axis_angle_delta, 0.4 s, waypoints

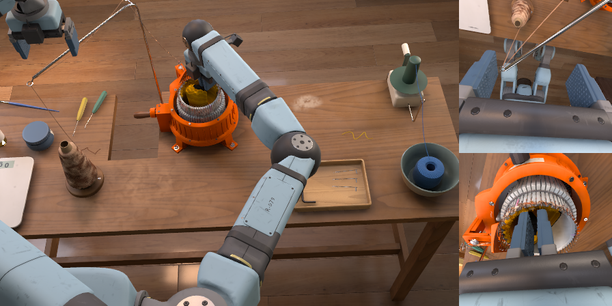R 770 -275 931, 4 -4 -100, -75 -66 0, 9. L 628 27 1228, 0 0 -100, 0 -100 0, 94. Camera -175 -382 2021, 55 4 -84, -2 -100 -6

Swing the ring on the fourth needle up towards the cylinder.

right position: 0.4 -0.4 0.8; rotation: 0.75 0.66 0.00 16.1; gripper: 0.0
left position: 0.0 0.0 0.0
